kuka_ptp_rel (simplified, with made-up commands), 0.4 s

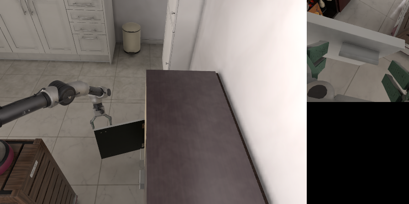R joints 32 101 34 153 -72 -32, 740 -426 469, -55 -17 -82, -27 96 -2, 112. Camera -159 -710 1684, 69 -6 -72, -3 -100 5

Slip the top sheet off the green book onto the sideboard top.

PTP_REL {A1 -0.27, A2 -8.24, A3 9.87, A4 -3.88, A5 -0.13, A6 -3.95}
GRIP(107.0)
